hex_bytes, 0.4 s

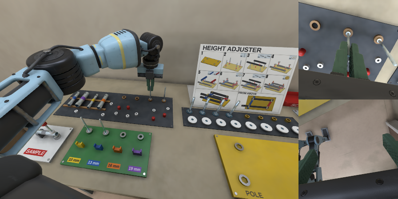R 533 142 -64, 0 100 0, 95 0 -32, 110. L 6 351 466, 0 100 0, 99 0 -13, 6. Base. Head 18 43. Camera 1240, 0 68 74, 100 0 0

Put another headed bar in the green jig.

8008008008008008000007E47F6769800800800FF2800800800800800
